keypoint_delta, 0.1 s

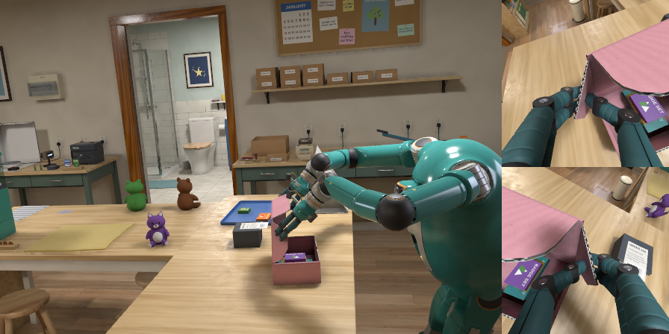R 73 547 1759, -69 72 -8, -34 -21 92, 0, tips 0 -6 145, 12 7 146, -12 9 147. L 59 547 1488, -68 72 16, 44 21 87, 0, tips 0 7 144, 12 -6 146, -12 -8 147. Base. Camera 732, -2 21 98, 100 8 0

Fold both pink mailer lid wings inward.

R499497495508503488508507498t500526484i500480489m500476487 L500496505509504511509509500t500475485i500520490m500524487
